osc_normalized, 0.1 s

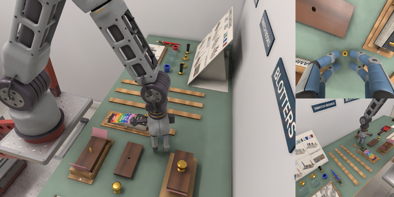R 742 52 870, 7 3 -100, -37 93 0, 24, tips 19 -20 147, 18 20 146, -18 20 146, -18 -20 146. Base. Camera 845 -433 1498, -22 73 -65, 96 29 0

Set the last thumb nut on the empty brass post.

[-0.004, 0.002, -0.005, 0.000, 0.000, 0.000, 0.62, 0.000, 0.000, 0.000, 0.000, 0.000, 0.000, 0.000, 0.000, 0.000, 0.000, 0.000, 0.000, 0.000, 0.000, 0.000]
